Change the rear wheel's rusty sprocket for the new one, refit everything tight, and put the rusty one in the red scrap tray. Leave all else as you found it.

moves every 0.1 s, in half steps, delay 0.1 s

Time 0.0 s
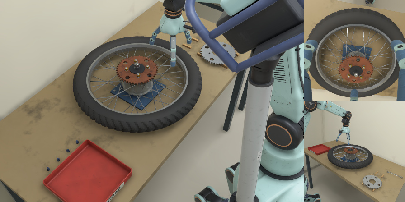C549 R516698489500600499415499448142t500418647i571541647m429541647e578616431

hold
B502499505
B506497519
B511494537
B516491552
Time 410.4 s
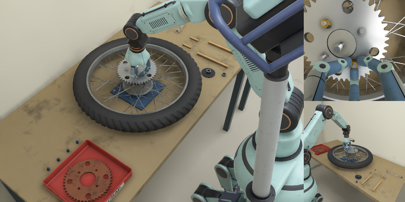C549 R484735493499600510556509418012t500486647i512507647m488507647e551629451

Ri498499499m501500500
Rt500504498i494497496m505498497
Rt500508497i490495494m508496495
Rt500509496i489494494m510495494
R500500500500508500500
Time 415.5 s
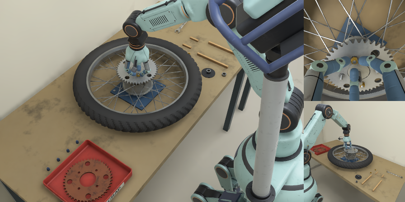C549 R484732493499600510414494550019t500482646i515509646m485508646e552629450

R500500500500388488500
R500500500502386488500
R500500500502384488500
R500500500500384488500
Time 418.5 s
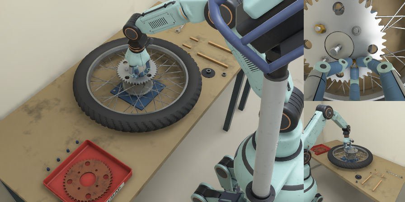C549 R484735493499600509533509406009t500487646i511506646m490506646e551630451

R502500500500612512500m508494495
R502500500498614512500
R500500500498616512500
R500500500497614510500
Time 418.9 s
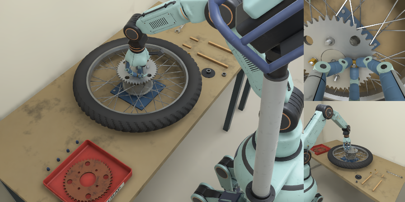C549 R484735493498600510450507414009t500487646i510506646m490506646e551629451

R500500500497614510500
R502500500500614512500
R502500500500614512500
R500500500498616512500
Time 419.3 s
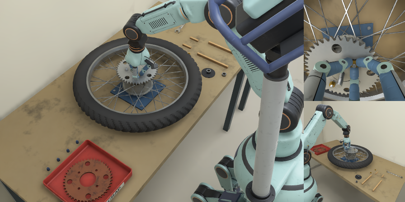C549 R484735493499599510402500482009t500488646i510506646m489506646e551630451

R500500500498614512500
R500500500500614512500
R500500498500614512500
R500500498498616512500
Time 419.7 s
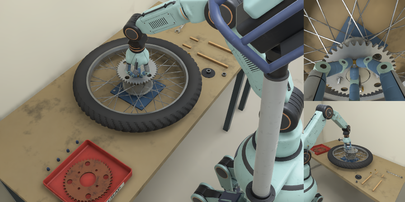C549 R484735493499600510424493564009t500488646i510507646m489506646e551630451

R500500500498614512500
R500500500500614512500t500505498m510493494
R500500500500614512500
R500502500498614512500
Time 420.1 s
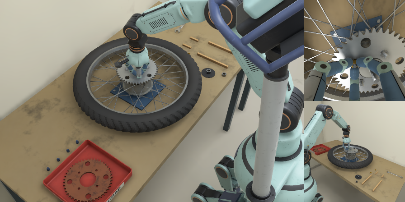C549 R484735493499600510500490600009t500488645i511507646m490506646e551630451

R500502500498614512500
R500500500499614510500
R500500500499614510500
R500502500500614512500
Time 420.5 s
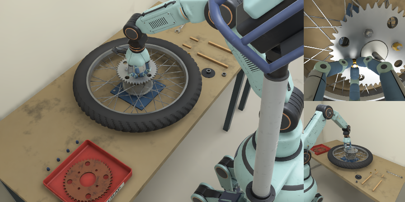C549 R484735493499600509576495564009t500488646i511506646m490506646e551630451

R500502500500608512500i490496495m508493495
R498500500501566506500
R498500500500524502500
hold
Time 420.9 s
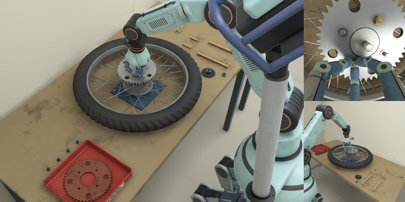C549 R484736493499600510600500508009t500487646i511506646m491506646e551630451

hold
Rt500503499i495498498m504496498
R500498500t500501500i500499500m501500500
R500488500t500498500i502501500m498501500
R500480500500492500500t500496500i503502500m497502500
R500484500501452496500
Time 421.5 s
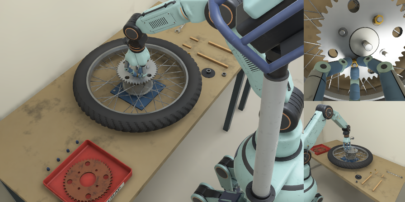C549 R484735493499600509600501507011t500486647i513506647m490507647e551629451

R500496500501408490500t500498500m497501500
R500500500500390488500t500499500m497501500
R500500502502388488500
R500500500502386488500
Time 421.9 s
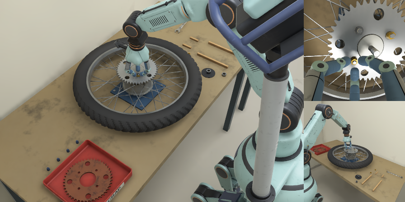C549 R484733493499600509580496560017t500483646i515508647m487508646e552629450

R500500500500386488500
R500500500500386488500
R500500500501386490500
R500500500501386490500
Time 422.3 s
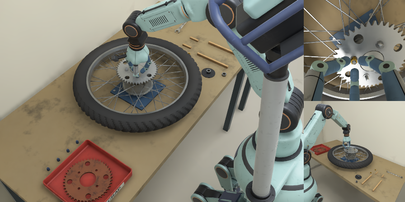C549 R484733493499600510505490599018t500483646i515508647m485509646e552629450

R500500500502384488500
R500500500502384488500
R500500500500386488500
R500500500500386488500
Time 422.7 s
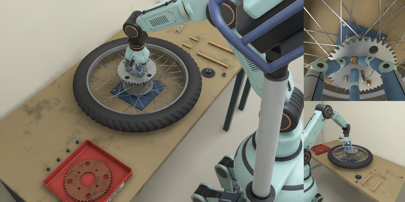C549 R484733493498600510426492567018t500483646i515508647m485509646e552629450

R500500500502388488500
R500500500502386488500
R500500500500386488500
R500500500500384488500
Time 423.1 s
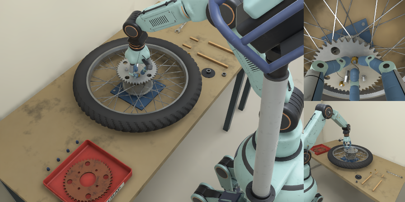C549 R484733493499600510401500488018t500483646i515508647m485509646e552629450

R500500500503386490500
R500500500503384490500
R500500500502386488500
R500500500502386488500
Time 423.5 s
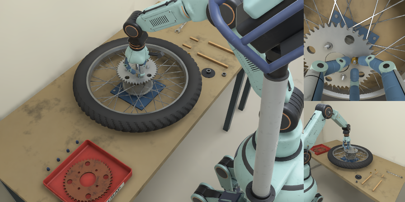C549 R484733493498600510446507416018t500483646i515508647m485509646e552629450

R500500500500386488500
R500500500500388488500
R500502500503392490500
R500510500501432494500
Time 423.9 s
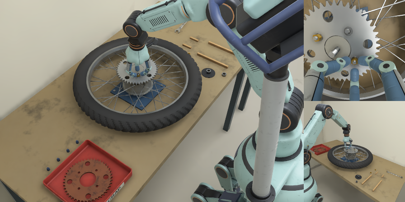C549 R484733493499600509529509405018t500483646i515508647m485509646e552629451

R500516500
R500514500
R500508500500500500500
hold
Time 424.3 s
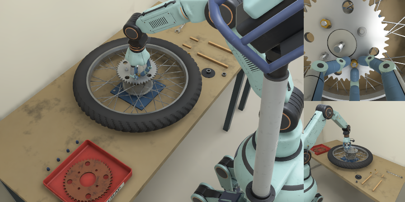C549 R484735493499600509556508418018t500483646i515508647m485509646e551629451

Rm499500501
hold
Ri501501500
Rt500505500i495498500m503498501
hold
Ri495497500m504498500
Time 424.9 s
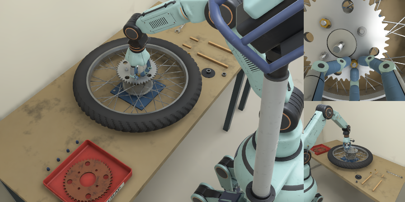C549 R484735493498600509556508418015t500485647i513508647m487508646e551630451

Rt500499500i495497500m504497500
Ri500499499m504497500
Rt500503499i497498498m502499499
Rt500507497i492495495m506497496
R500504502t500510496i488493494m509495494
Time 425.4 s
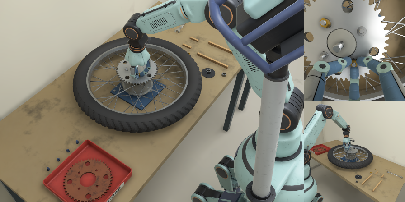C549 R484735493498600509556508418010t500486647i512507647m490506647e551630451

R500502502500508500500
R500502500501546504500
R500502500499584508500i490494494
R500502500499604510500
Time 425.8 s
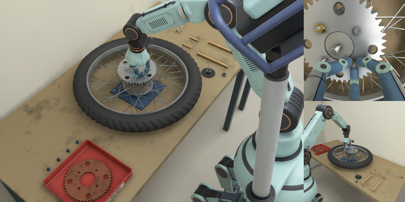C549 R484735493499600509536509407008t500487646i510506647m490506646e551630451

R500502500500608512500
R500502500500608512500
R500502502497608510500i490496495
R500502502497606510500
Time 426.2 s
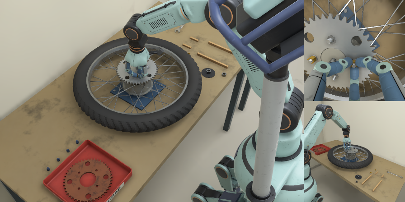C549 R484735493499600510456508410008t500487646i510506646m490506646e551629451

R500502500499606510500
R500502500499606510500
R500502500500606512500
R500502500500606512500
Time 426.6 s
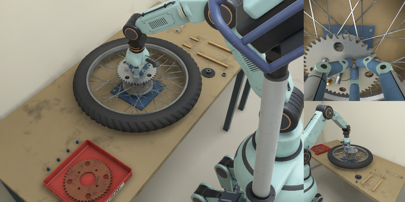C549 R484735493499600509405502470008t500488646i510506646m489507646e551630451

R500502500500606512500
R500502500497606510500
R500502500497606510500i490496495m510493494
R500502500500606512500
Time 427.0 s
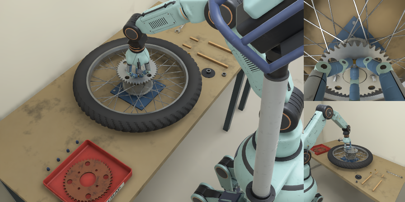C549 R484735493499600509412495548008t500488646i510507646m489507647e551630451

R500502500500606512500
R500502500500606512500
R498502500499600510500
R498502500499562506500
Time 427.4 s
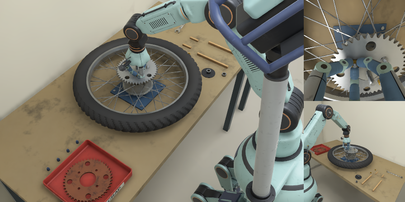C549 R484735493499600510474490596008t500489646i510508647m489507647e551630451

Rt500505498i489494494m510494494
hold
hold
R500502502501542504500t499509496i483492490m515490490
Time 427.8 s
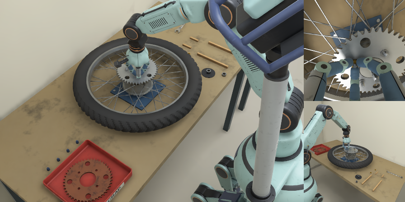C549 R484736493499600509492491599008t500489646i510507647m490507646e551630451

R500502502499586508500t499512494i480490487m519488487
R498502500499600510500i478490487
R498502500500602512500i477491487
R500502500500604512500
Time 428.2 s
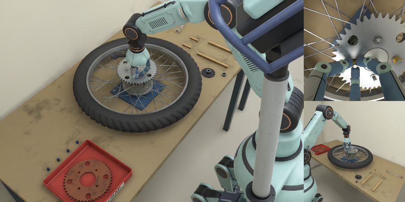C549 R484736493499600509550493586007t500489645i511507647m491508646e551630451

R500502502499596510500i478492487
R500502502501558504500
R500502502500522502500i476494486m515485488
hold
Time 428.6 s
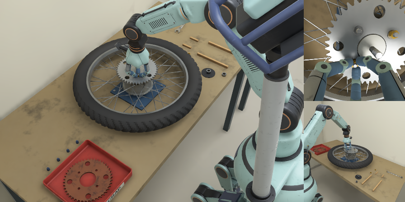C549 R484736493499600509588497547008t500489646i512505647m493509646e551630451

hold
hold
Rt500511495i479494488m513489491
Rt500504498i491498496m505495497
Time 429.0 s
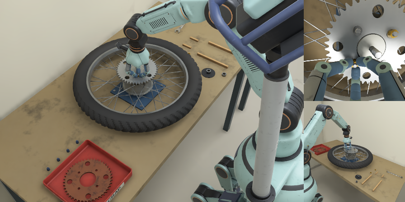C549 R484736493498600509589497546008t500489646i511506647m492508646e551630451

Rt500499500i501500500m499500500
Rt500497500i503501500m498501500
Rt500496500i504502500m497502500
Rm497502500
hold
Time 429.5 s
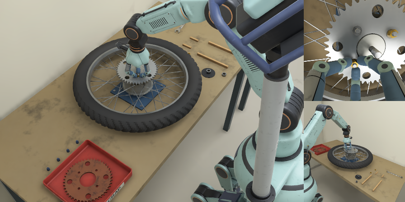C549 R484736493498600509589497545014t500486645i514507647m490509645e551630451

Rt500498500
Rt500497500m498501500
Rt500497501m498501501
Ri503502500m497502501
hold
Ri503502501
R500500500i504502501
R500478500t500498501m498501501
R500452502500498498500
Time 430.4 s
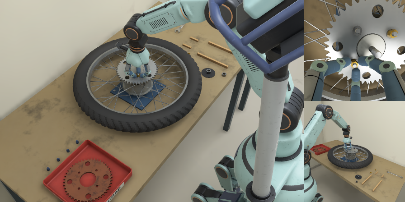C549 R484736493498600509589497546018t500483646i515508647m487511645e551630451

R519446524500482498500t500501500i502501501m500499500
R545458553499460496500t500501500i499500500m499498500
R564476574499438494500
R573492583499420492500t500499500i498499499
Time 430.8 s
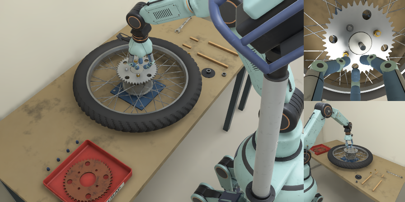C549 R489726499498600509581496559021t500483646i518510648m486511646e556626451

R576500587499412490500m499499500
R576500587499410490500
R576500589499410492500
R576500589499410492500
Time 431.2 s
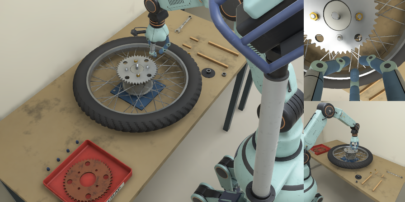C549 R505725518499600507530494595020t500482646i516509647m485509646e562626457

R578502589499408492500
R576500589497408492500
R576500589497408494500
R576502587499408494500
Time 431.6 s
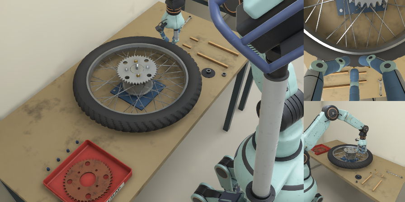C549 R522725538499600504462496592020t500482646i516509647m485509646e566630467

R573520583499404494500
R566542576499402496500
R550570558497398496500
R533592538497394496500
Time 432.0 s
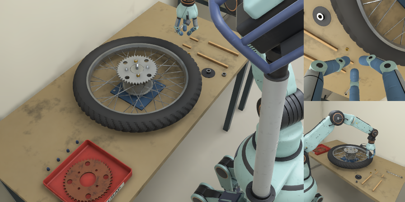C549 R537729556499600502411498545020t500482646i516509647m485509646e570637479

R519598524499390496500
R512588517500390498500
R509574511500408498500
R507562509500436498500
